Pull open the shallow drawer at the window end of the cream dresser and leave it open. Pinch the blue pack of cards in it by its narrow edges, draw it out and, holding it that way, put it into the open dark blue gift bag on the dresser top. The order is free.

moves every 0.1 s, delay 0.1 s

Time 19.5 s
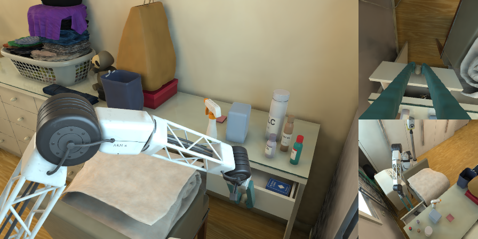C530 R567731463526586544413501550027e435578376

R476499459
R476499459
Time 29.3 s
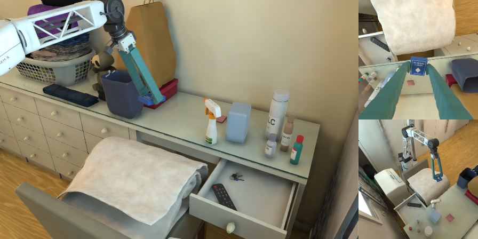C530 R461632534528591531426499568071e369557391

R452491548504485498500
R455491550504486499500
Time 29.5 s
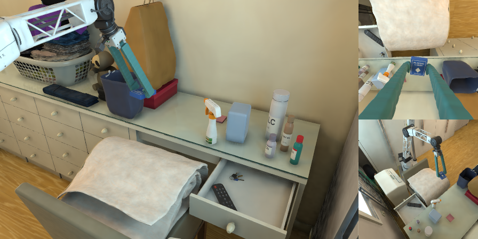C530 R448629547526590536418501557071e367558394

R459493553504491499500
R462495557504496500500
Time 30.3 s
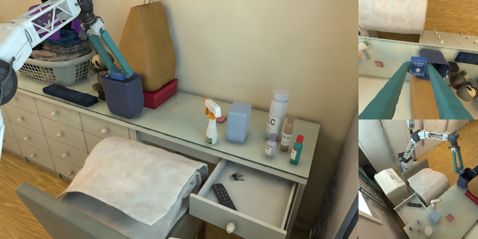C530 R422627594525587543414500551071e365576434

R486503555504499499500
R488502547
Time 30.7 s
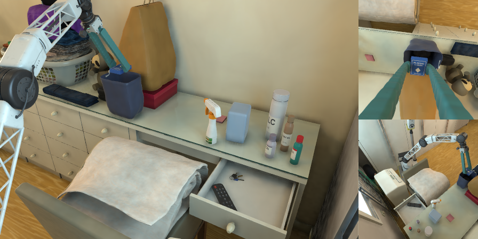C530 R417628616526585545413500550071e365592455

R497498511
hold
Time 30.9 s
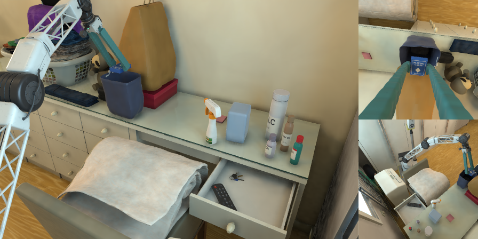C530 R415628621527585546414500550071e365595458

hold
hold
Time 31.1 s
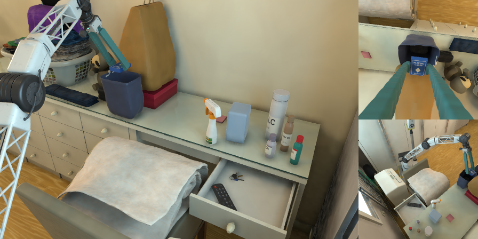C530 R415628621527584547414500550071e365594458

hold
hold
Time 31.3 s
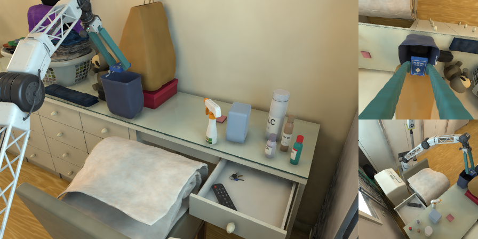C530 R416628621526584547413499550071e365594458

R502507498499499500500
R503515497498499501500
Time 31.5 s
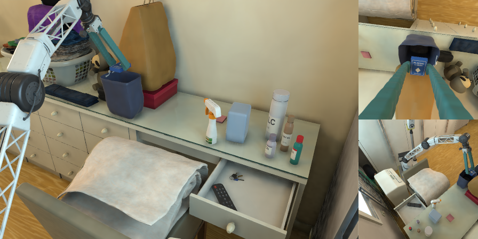C530 R416629621526585546413500550071e365594457

R503523497497499502500
R502530498495499502500
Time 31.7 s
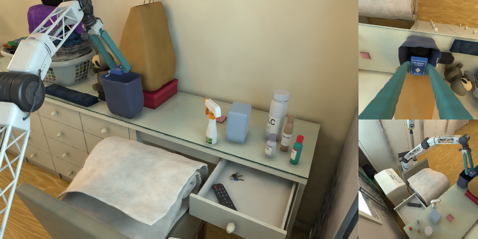C530 R417634620525586545413500549071e366594457

R501534499494500503500
R500535500494500503500
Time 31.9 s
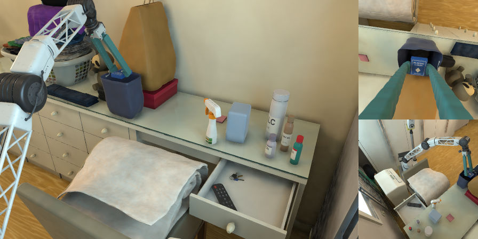C530 R417644620523589540413500549071e367597460

R500534500495500503500
R500534500495500503500
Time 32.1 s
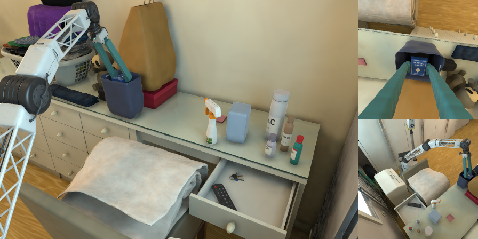C530 R417649620521590538413500549071e369600463

R501532499495500503500
R501526499496500502500
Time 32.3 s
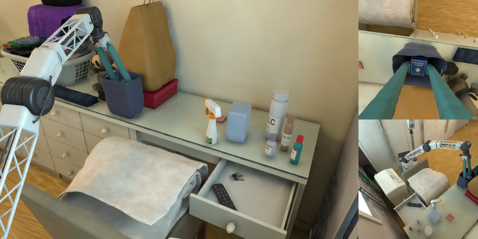C530 R417656620519592535413500549071e370603465

R501521500497500502500
R500513500498500501500
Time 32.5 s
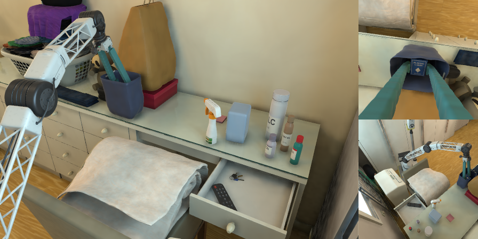C530 R417661620518593533413500549071e371605467

R500506499
R500502499499500500500
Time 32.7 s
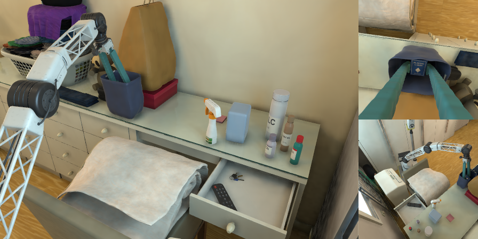C530 R417663620518593532413500549071e371606468

hold
hold
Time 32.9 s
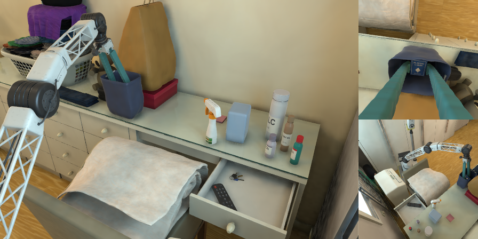C530 R417663620518593531413500549071e371606469

hold
R500501500
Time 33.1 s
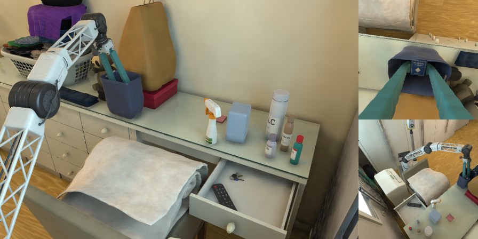C530 R417663620518593531413500549071e371607469

R500504501
R500505501
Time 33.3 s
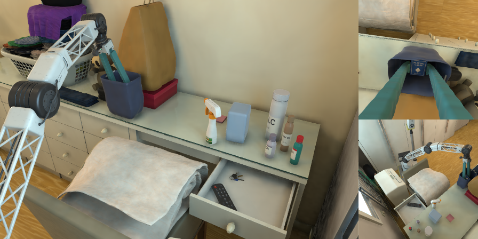C530 R417664620518593531413500549071e371607469

R501505500500500501500
R501505500499500501500
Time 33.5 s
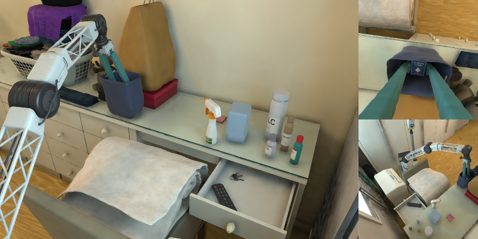C530 R417665621517593531413500549071e371606469

R501505500
R500506500
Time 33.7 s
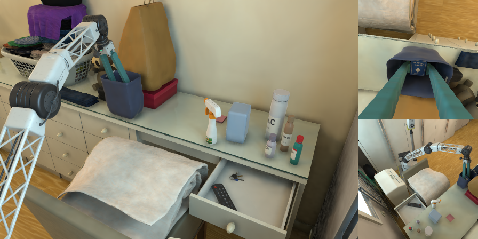C530 R417667621517594530413500549071e372608470

R500504500500500500500
R500505501
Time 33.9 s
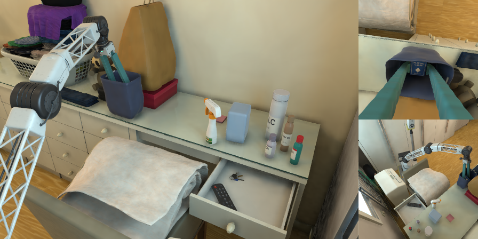C530 R417668621517594530413500549071e372608469

R500505500499500501500
R500504500
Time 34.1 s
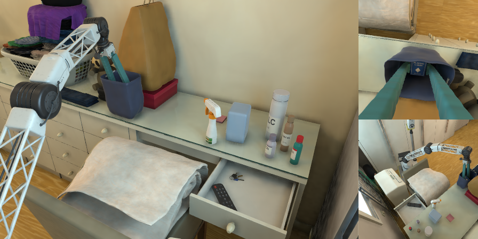C530 R417669621516594529413500549071e372608470

R500506500
R500505500499500500500
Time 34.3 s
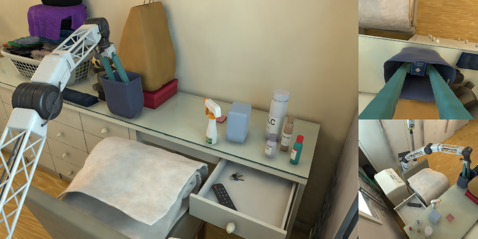C530 R417670621516594529413500549071e372609470

R500505500
R501506501
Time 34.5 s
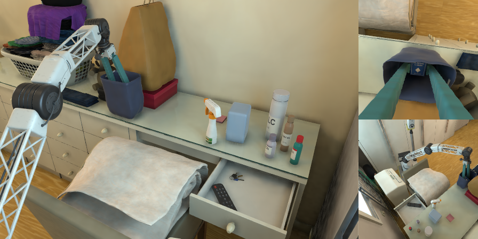C530 R417672621516595528413500549071e372610471

R501505501
R500506500499500501500
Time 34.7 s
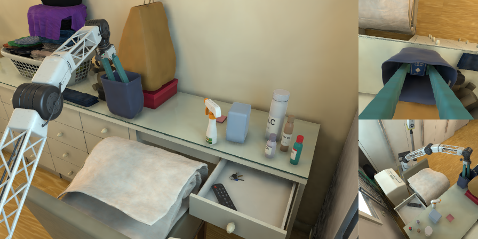C530 R418673621516594529413500549071e372610471

R500506500
R501506500
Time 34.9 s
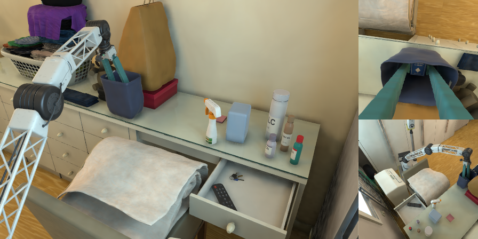C530 R417674621515595528413500549071e373611472

R500498499
hold
